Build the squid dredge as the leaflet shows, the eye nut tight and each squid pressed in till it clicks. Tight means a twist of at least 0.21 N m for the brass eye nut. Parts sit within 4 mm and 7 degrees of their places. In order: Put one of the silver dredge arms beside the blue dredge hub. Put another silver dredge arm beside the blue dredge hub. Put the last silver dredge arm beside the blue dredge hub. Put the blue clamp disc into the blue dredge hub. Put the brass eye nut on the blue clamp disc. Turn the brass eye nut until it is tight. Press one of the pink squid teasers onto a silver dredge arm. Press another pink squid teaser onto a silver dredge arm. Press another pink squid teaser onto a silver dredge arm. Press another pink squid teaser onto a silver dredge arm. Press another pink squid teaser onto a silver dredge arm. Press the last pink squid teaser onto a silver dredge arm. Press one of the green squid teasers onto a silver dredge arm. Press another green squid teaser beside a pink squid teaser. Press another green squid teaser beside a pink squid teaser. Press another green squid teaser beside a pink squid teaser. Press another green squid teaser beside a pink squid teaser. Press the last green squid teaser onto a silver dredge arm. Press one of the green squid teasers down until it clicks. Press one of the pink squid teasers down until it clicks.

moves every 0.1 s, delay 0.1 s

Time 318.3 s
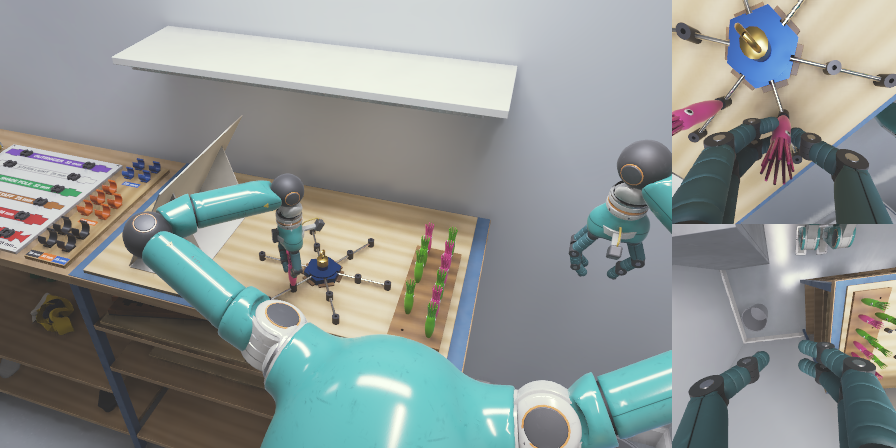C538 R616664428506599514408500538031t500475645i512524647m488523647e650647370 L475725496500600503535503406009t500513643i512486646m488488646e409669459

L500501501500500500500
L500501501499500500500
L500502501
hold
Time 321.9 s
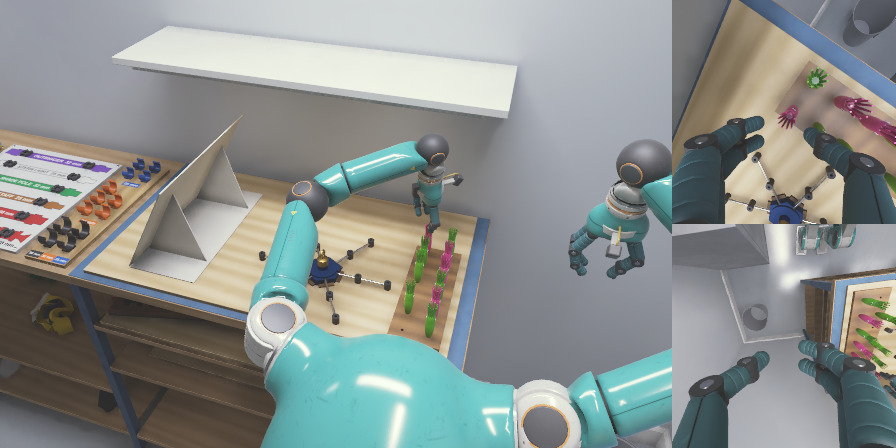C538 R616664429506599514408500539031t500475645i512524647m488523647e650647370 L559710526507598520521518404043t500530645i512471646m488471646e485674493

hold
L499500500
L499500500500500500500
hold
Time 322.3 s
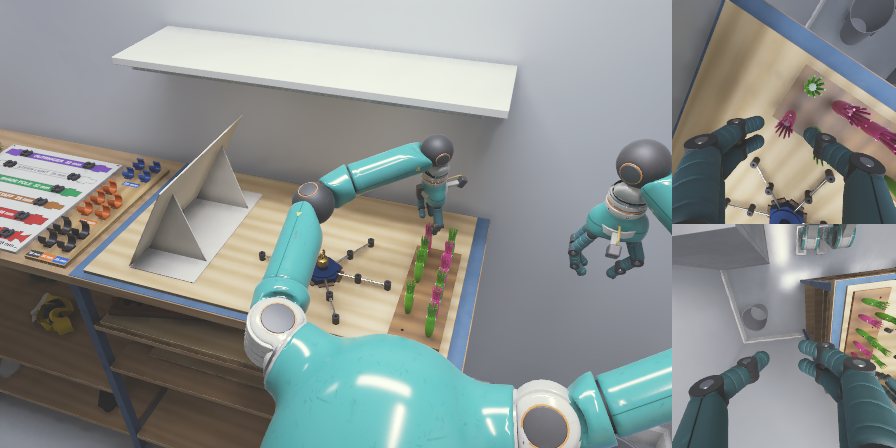C538 R616664429506599514408500538031t500475645i512524647m488523647e650647370 L561711526507598519520517404043t500530645i512471646m488471646e488675493

hold
L501507500498500500500t500496500i500503500m500504500
L501516499497500501500t500495500i500504500
L501525499496500502500t500495500m500504500
L501530500495500502500t500495500i500504500m500504500
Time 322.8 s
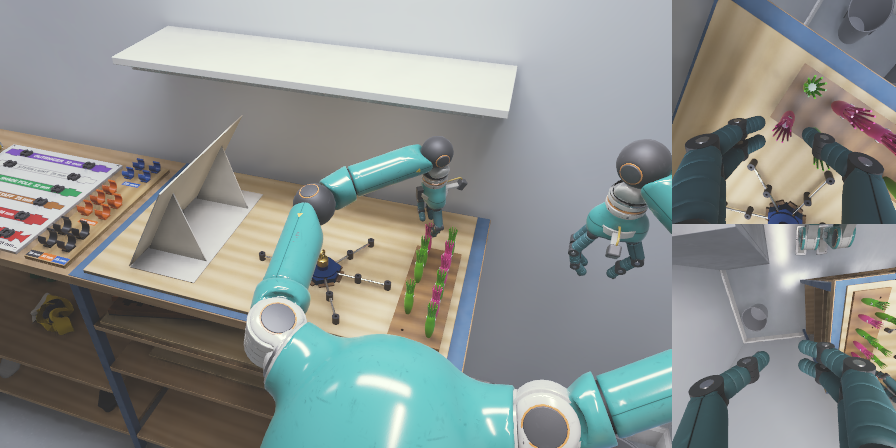C538 R616664429506599514408500539031t500475645i512524647m488523647e650647370 L561714526506598516520515403038t500528645i512473646m488473646e489676493

L500527501495500502500t500495500i500504500m500504500
L499520501496499501500t500495500i500504500m500504500
L500510500t500495500i500504500m500504500
Lt500495500i500504500m500504500
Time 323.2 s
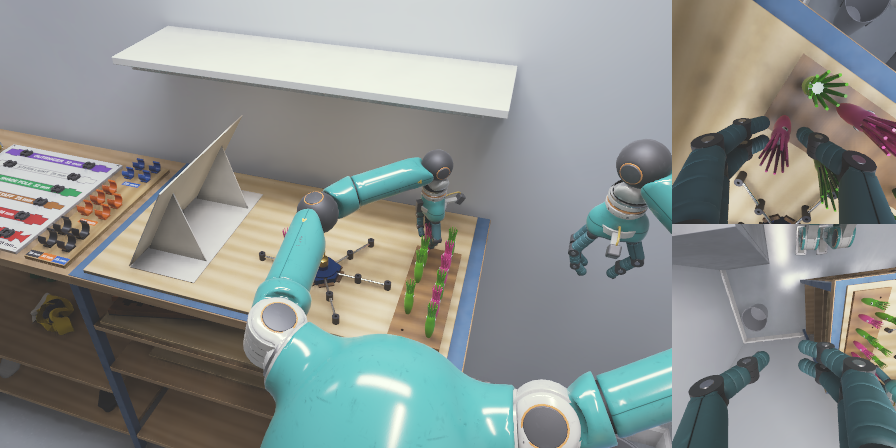C538 R616664429506599514408500539031t500475645i512524647m488523647e650647370 L561725526503599510520509402027t500522645i512477646m488477646e491682494

Lt500495500i500504500m500504500
Lt500495500i500504500m500504500
Lt500495500i500504500m500504500
Lt500495500i500504500m500504500
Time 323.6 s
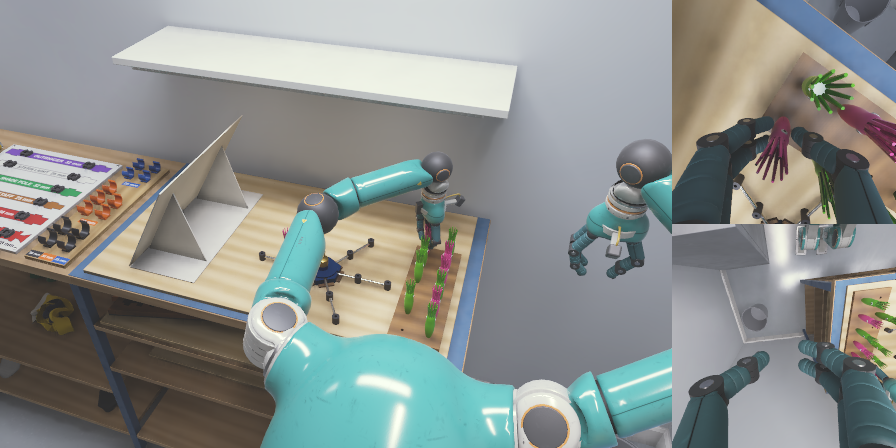C538 R616664429506599514408500539031t500475645i512524647m488523647e650647370 L561726526503600509520508402017t500516645i512481646m488482646e491682494

Lt500501500i500504500m500499500
Lt500492496i500505498m500506498
Lt500477488i500517493m500518493
Lt500465477i500526487m500527487
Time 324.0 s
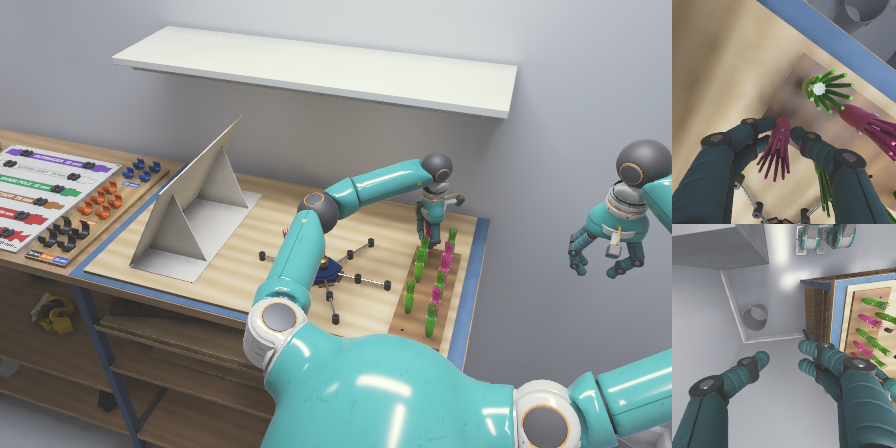C538 R616664429506599514408500539031t500475645i512524647m488523647e650647370 L561726526503600509520508402015t500515646i512484647m488483646e491682494

L500499500i500526487m500527487
L500491500t500467478i500527486m500527486
L500483501i500528486m500528486
L500483505500498500500i500529485m500529485
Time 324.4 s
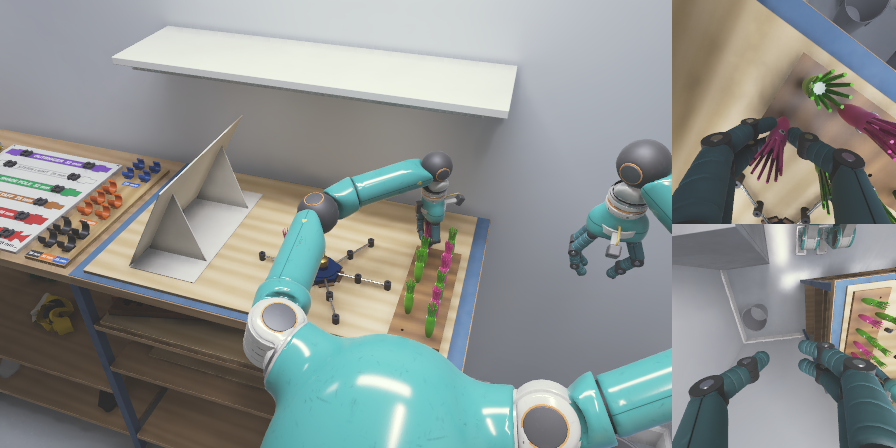C538 R616664429506599514408500539031t500475645i512524647m488523647e650647370 L561724526503600509521508402010t500511644i512484646m488484646e491681494

L497488511500494500500t500467478
L481493520499492499500t500466477m500530484
L463497526499492499500i500530484
L449499520t500466476m500531484
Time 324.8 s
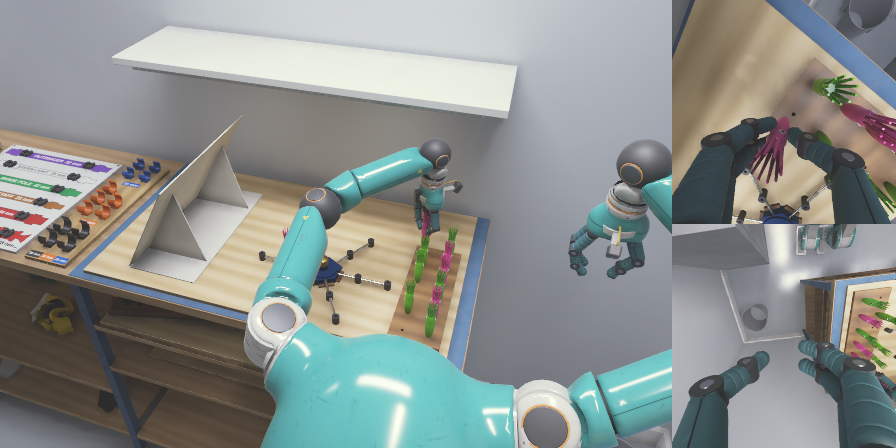C538 R616664429505599514408500539031t500475645i512524647m488523647e650647370 L558718530503600509527508404009t500511644i512484646m488484646e491678493

L444499509500498500500
L442498502
L442497499
L441496498
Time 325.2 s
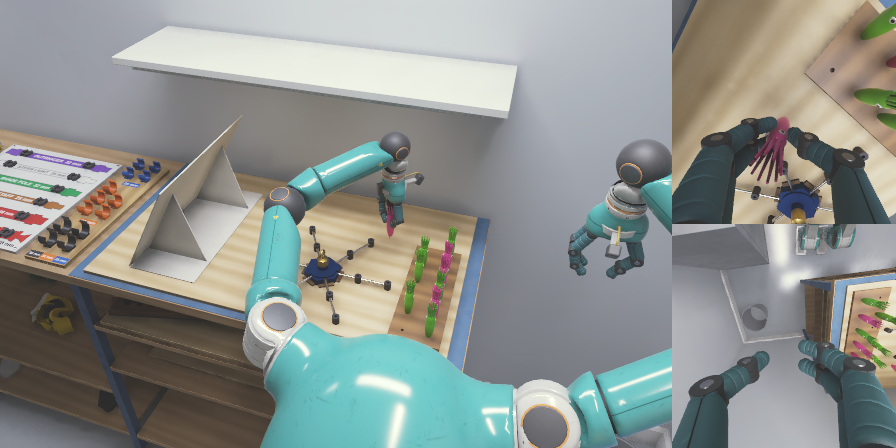C538 R616664429505599514408500538031t500475645i512524647m488523647e650647370 L534718536504600509532507406009t500511644i512485646m488484646e469679495

L441494498499501500500e448494489
L442494498
L444496497500501501500
L450499497
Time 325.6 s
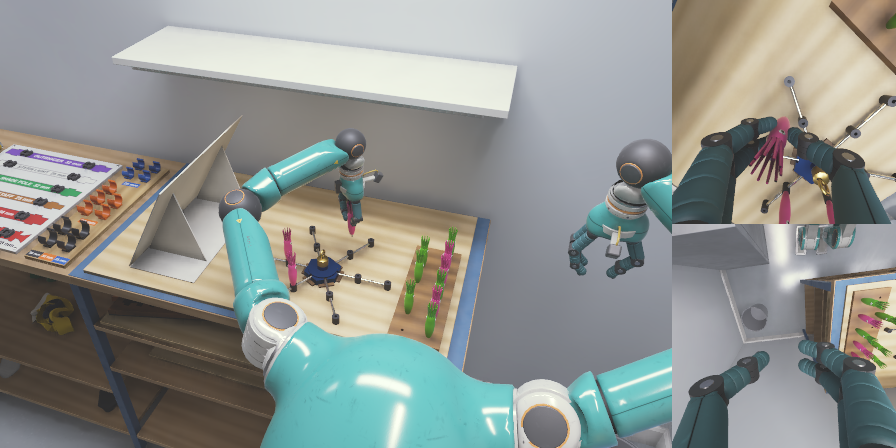C538 R616664429505599514408500538031t500475645i512524647m488523647e650647370 L508716535504600509531507405009t500511644i512485646m488484646e446678490

L458502498
L471508499499501500500
L484512500
L494509500
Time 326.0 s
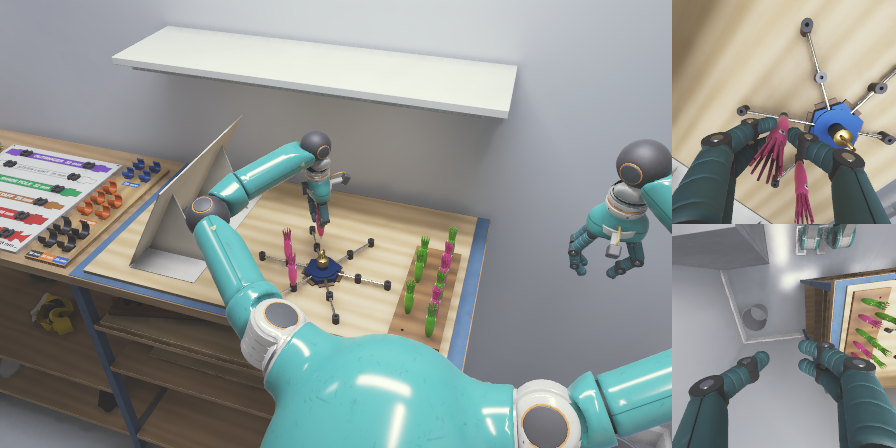C538 R616664429506599514408500538031t500475645i512524647m488523647e650647370 L490717534504600509530507405009t500511644i512485646m488484646e432677483

hold
L500500500
Lt500466477i500531483m500531483
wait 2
L500501500502500501500
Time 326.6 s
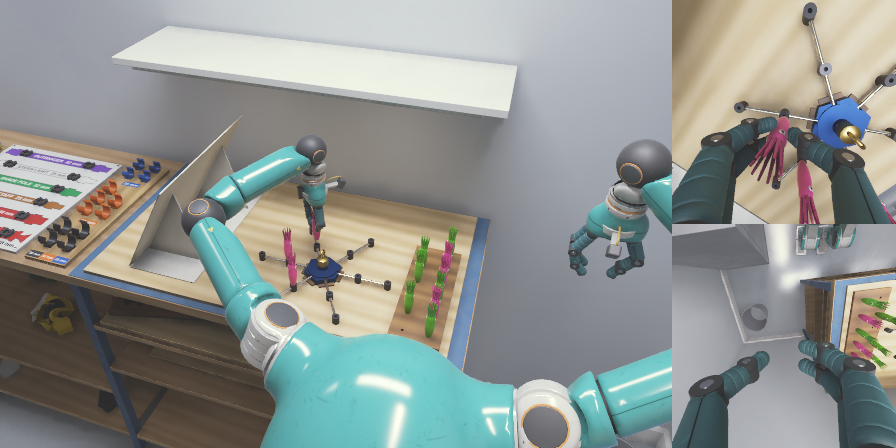C538 R616664429506599514408500539031t500475645i512524647m488523647e650647370 L488719534503600508530507405009t500511644i512485646m488484646e430678483

L501503499504500503500
L501504498504500503500
L500503499
L499503500
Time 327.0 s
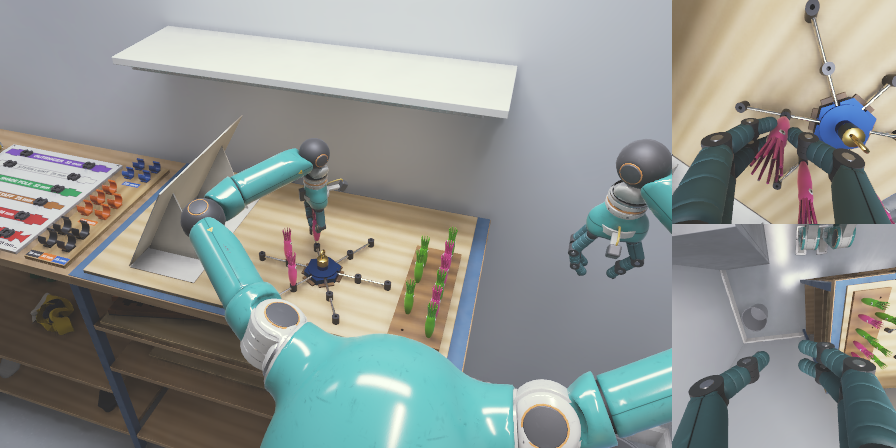C538 R616664429506599514408500539031t500475645i512524647m488523647e650647370 L489720534500599513530512405009t500511644i512485646m488484646e430678482

L500504500
L500506500
L500506500
L500504500
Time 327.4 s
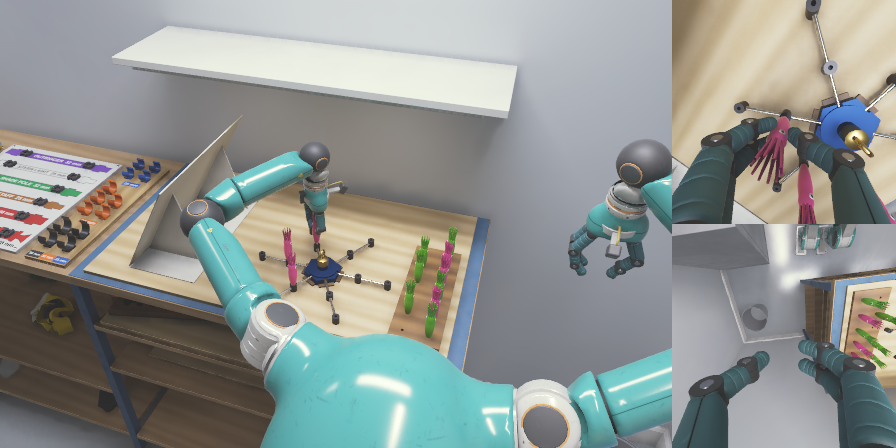C538 R616664429506599514408500538031t500475645i512524647m488523647e650647370 L489722534500599513530513405009t500511644i512485646m488484646e429678482

L500502500
hold
Lt500467478
hold
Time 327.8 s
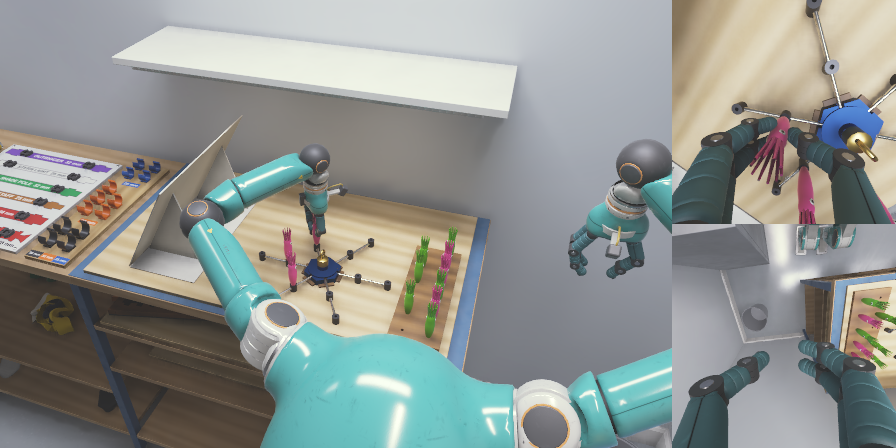C538 R616664429506599514408500539031t500475645i512524647m488523647e650647370 L489723534500599513530512405009t500511644i512485646m488484646e429679482

L500501500
L500503500
L500505500
L500506500
L499508500
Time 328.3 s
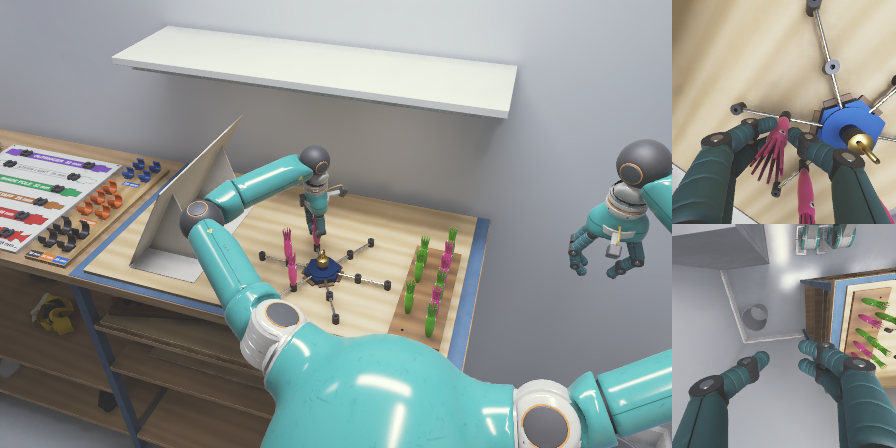C538 R616664429506599514408500539031t500475645i512524647m488523647e650647370 L489724534500599513530513405009t500511644i512485645m488484646e429679482

L499510500500500501500
L499512500
L500514500
L499516500t500465476i500529485m500530485
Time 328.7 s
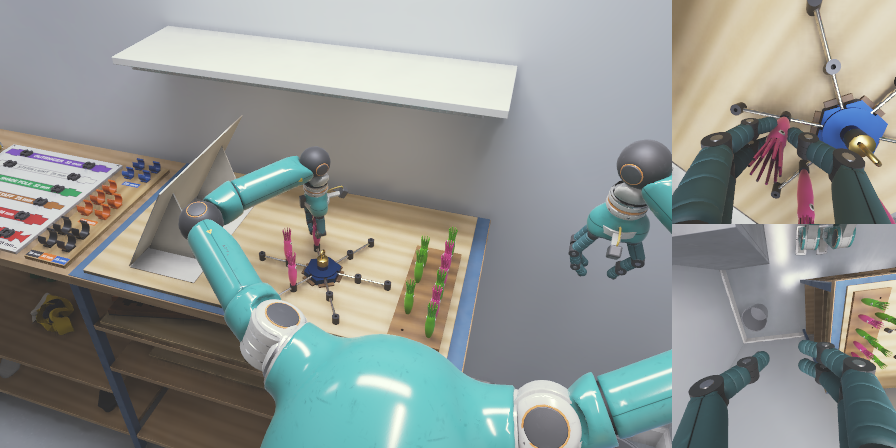C538 R616664428506599514408500538031t500475645i512524647m488523647e650647370 L489725534500599515530514406009t500511643i512485645m488484645e429679482

L499518500
L499519501
L500501502499500500500
L499501502
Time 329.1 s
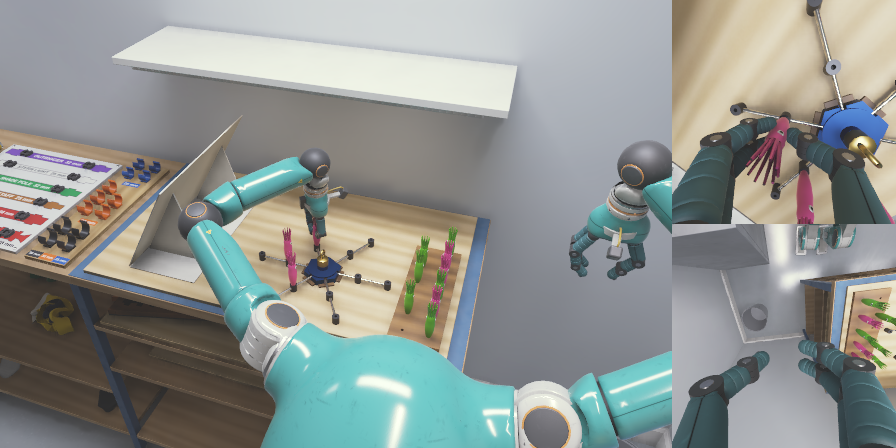C538 R616664428505599515408499539031t500475645i512524647m488523647e650647370 L489725533500599516530515406009t500510643i512484645m488484645e429679482

hold
hold
hold
hold
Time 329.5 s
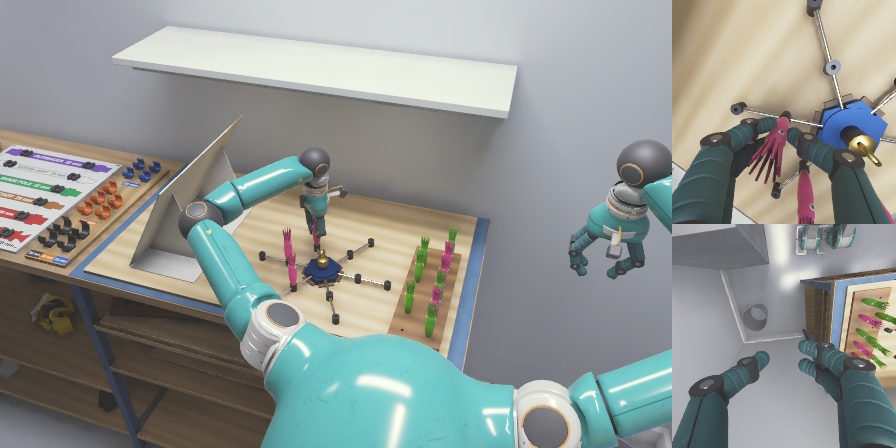C538 R616664428506599514408500539031t500475645i512524647m488523647e650647370 L489725534500599515530514406009t500510643i512484645m488484646e429679482

L499502500499500501500t500473484i500523490m500524490
L499501500t500490495i500508497m500508497
L500501500499500500500t500501500i500499500m500499500
Lt500502500i500498500m500498500
Lt500503500i500498500m500497500
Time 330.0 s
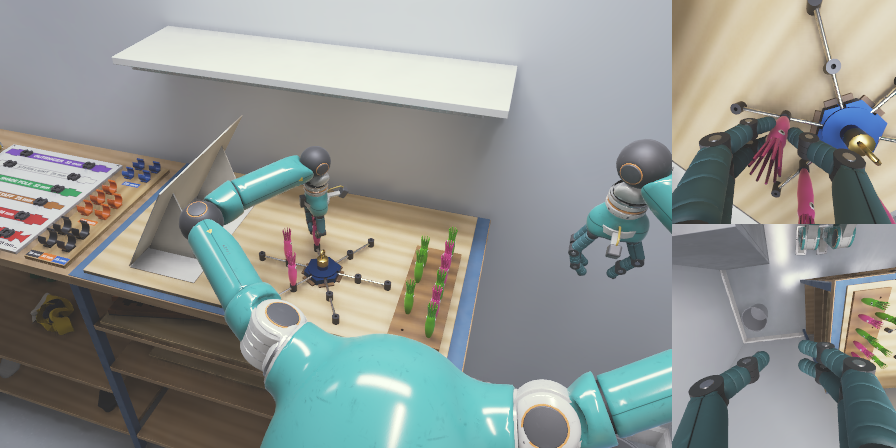C538 R616664429506599514408500539031t500475645i512524647m488523647e650647370 L489724534500599514530514405012t500512644i512483646m488483646e429679482

Lt500503500i500497500m500497500
Lt500503500i500497500m500497500
hold
Lm500501500
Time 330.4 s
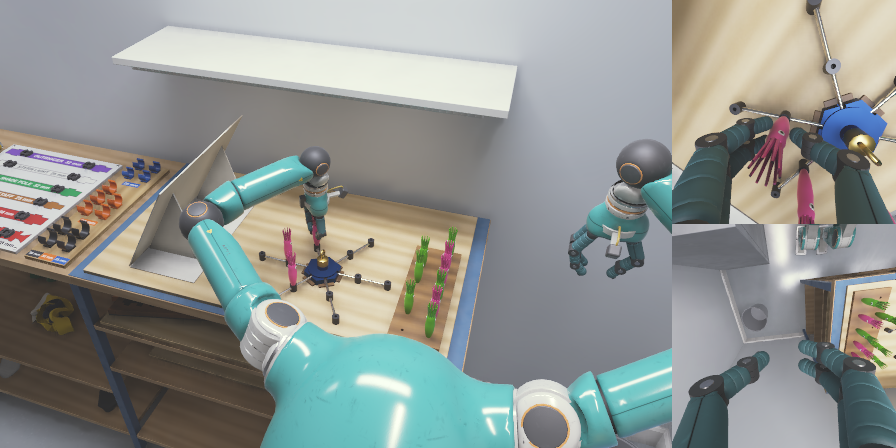C538 R616664429506599514408500539031t500475645i512524647m488523647e650647370 L489725534500599514530513405019t500515644i512479646m488479646e429679482

L500498500t500507501i500497500m500498500
L500488501t500513501i500492500m500493500
L500475501t500513501m500492500
L500462500t500509501
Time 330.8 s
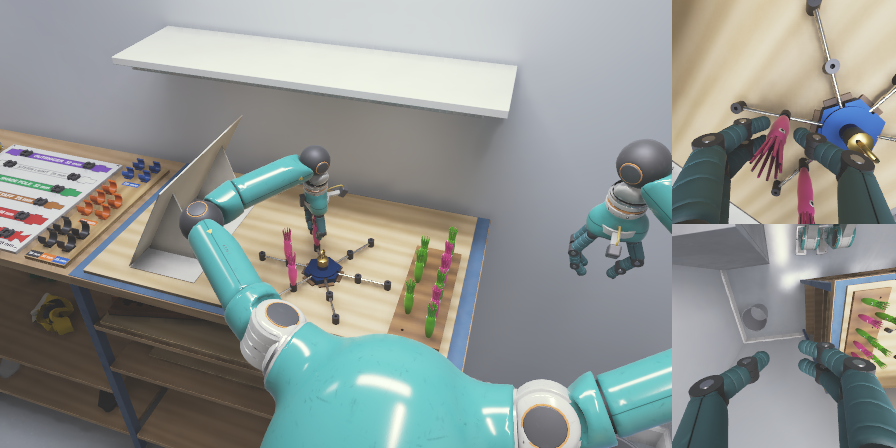C538 R616664429506599514408500539031t500475645i512524647m488523647e650647370 L489723534500599514530513405028t500521644i512476646m488477646e429679482

L503455497
L517464484499499500500
L533479470498498500500t500501500
L542492461497497500500e519492508
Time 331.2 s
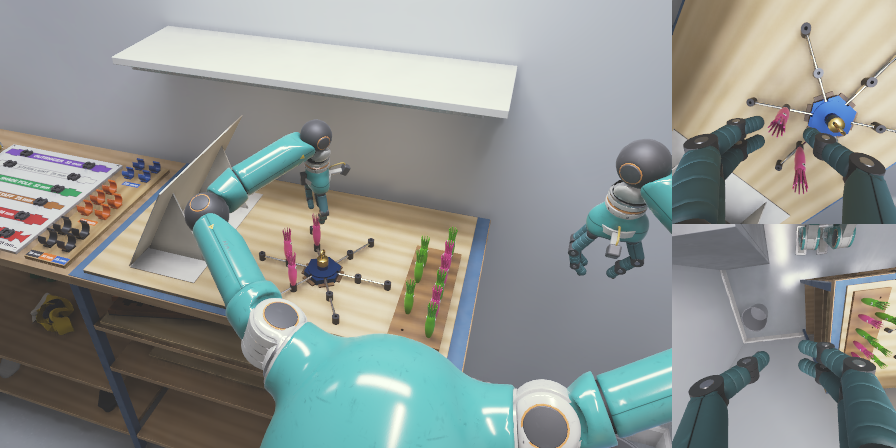C538 R616664429506599514408500539031t500475645i512524647m488523647e650647370 L492706531500599513530513406042t500530645i512471646m488471646e433674484

L545500458497497500500e520489507
L545503457497497500500e524489508
L545503457497497499500
L546503457497497499500e530490508
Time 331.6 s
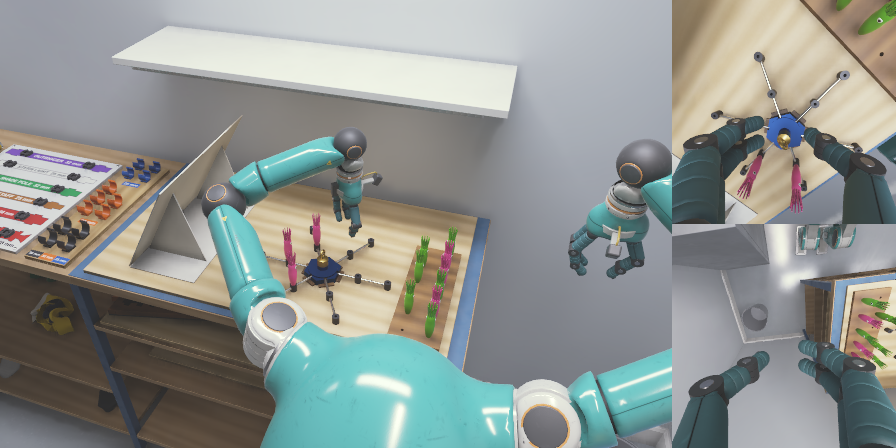C538 R616664429506599514408500539031t500475645i512524647m488523647e650647370 L510705513499600510534509407043t500531645i512471646m488471646e443670487

L546503457497498499500e535488507
L545501457497498499500e539492507
R500500500 L545501457496497499500e542494506
L545501457496497500500e544492503
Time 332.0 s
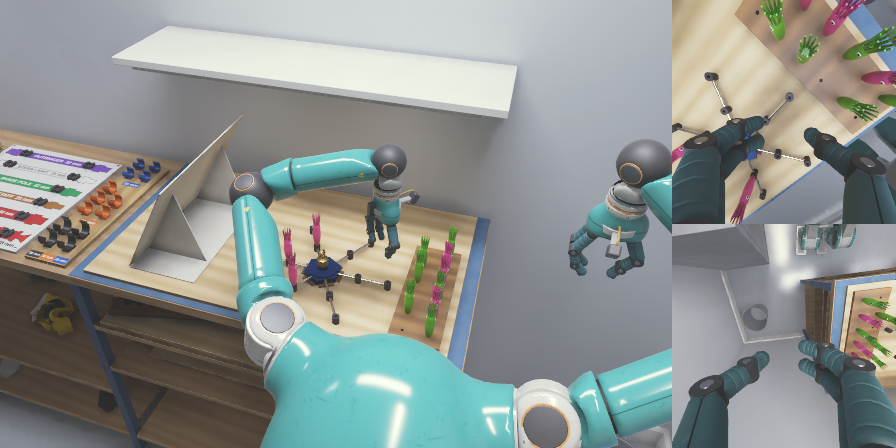C538 R616664429506599514408500539031t500475645i512524647m488523647e650647370 L530706494500600506538506408043t500531645i512471646m488471646e458666491

L544501458497497500500e545492500
L539505462498497499500e542498499
L533509468498497499500e536501498
L526511477498498499500
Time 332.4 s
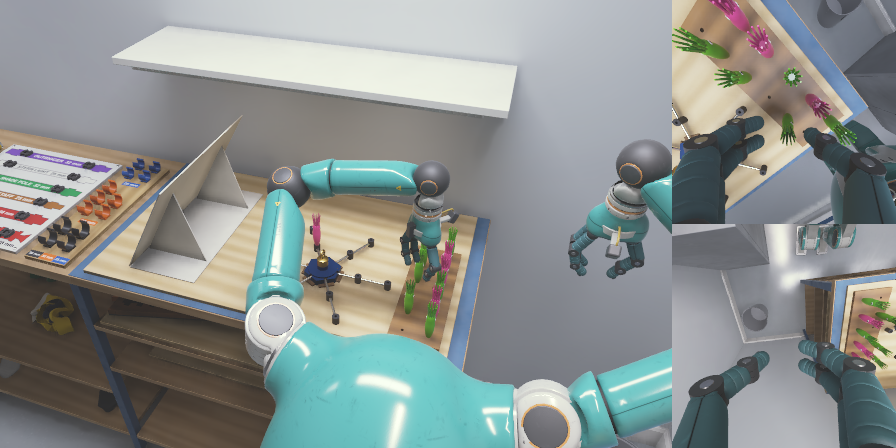C538 R616664429506599514408500539031t500475645i512524647m488523647e650647370 L549707476500600502542502409043t500531645i512471646m488471646e478664491

L518510485498498500500
L509506492
hold
L500500500
